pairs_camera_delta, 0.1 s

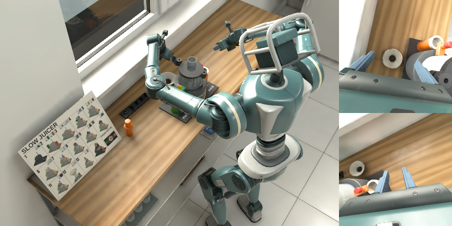R 262 -355 1930, -39 9 92, 79 -49 38, 36. L -12 -286 1902, 28 26 92, 80 47 -38, 110. Base. Camera 2271, 0 -63 -78

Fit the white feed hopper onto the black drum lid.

R: position x=+0 y=+0 z=+0 | L: position x=+0 y=+19 z=+24 rotation rx=+0.1 ry=+0.0 rz=+0.0
